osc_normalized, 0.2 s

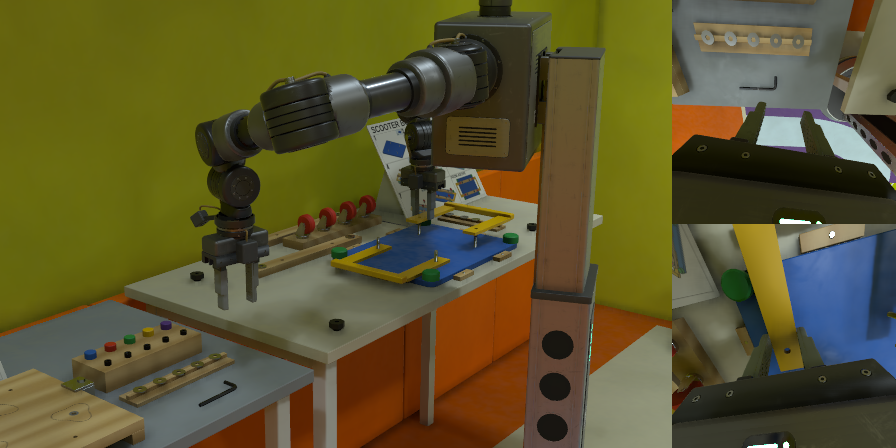R 286 -449 69, -2 -3 -100, -94 35 1, 35. L 410 460 142, 0 0 -100, -53 -85 0, 49. Base. Camera -247 1898 727, 30 -91 -28, -95 -31 0

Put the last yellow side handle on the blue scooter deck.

[0.001, -0.001, -0.033, 0.000, 0.000, 0.000, 0.54, 0.000, 0.000, 0.000, 0.000, 0.000, 0.000, 0.10, 0.000, 0.000, 0.000]
